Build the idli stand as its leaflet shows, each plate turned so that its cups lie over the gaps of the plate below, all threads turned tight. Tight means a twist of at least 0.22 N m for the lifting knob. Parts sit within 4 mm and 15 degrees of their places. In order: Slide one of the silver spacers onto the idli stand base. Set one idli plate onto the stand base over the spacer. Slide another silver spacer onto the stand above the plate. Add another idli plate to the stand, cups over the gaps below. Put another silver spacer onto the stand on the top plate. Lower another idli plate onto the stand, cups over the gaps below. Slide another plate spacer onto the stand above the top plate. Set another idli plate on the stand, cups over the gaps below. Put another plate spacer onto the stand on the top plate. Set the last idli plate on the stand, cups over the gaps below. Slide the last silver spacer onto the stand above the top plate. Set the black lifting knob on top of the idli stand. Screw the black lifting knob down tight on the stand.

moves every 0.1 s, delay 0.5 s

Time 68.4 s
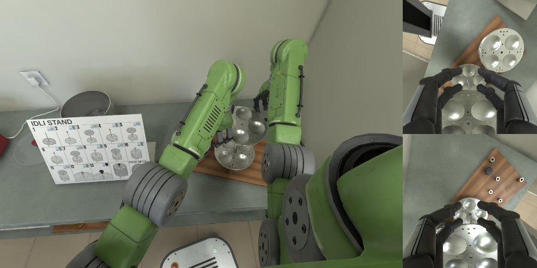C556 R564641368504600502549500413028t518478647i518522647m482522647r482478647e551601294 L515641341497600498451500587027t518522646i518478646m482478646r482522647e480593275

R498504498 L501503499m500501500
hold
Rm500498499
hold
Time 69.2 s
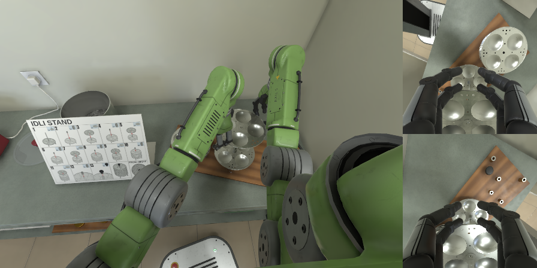C556 R564645368504600502549500413028t518478647i518522647m482522647r482478646e551604293 L515645341497600499451500587027t518522646i518478646m482478647r482522647e480596275

R497518498 L501517499
R497526498r500501500 L501525499
R497534498 L501532499
R497539498 L501537498
R497541498 L502539499r500498499
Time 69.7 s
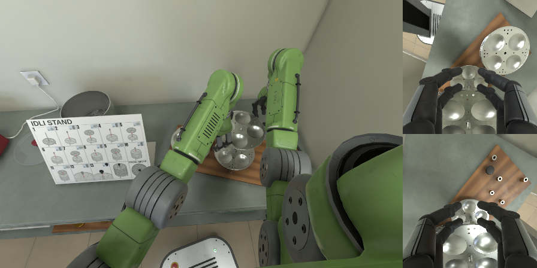C556 R564649368504600501549500413028t518478647i518522647m482522646r482478646e551607293 L515649341497600498451500587027t518522646i518478646m482478647r482522647e480599275

R497541498 L502541499
R497540497 L501539499e500512501
R497535497e499511497 L501533499m500501499e500509501
R497528498 L501526499
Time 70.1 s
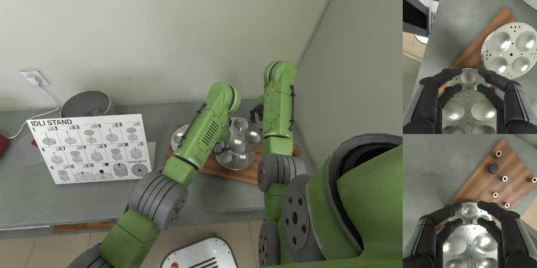C556 R564662368504600501549499413028t518478647i518522647m482522647r482478647e550614292 L515662341496600498451500587027t518522646i518478646m482478647r482522647e480606274

R497519498 L502518499
R498513498 L501511499
R498506498 L502504499r500499500
Re499508499
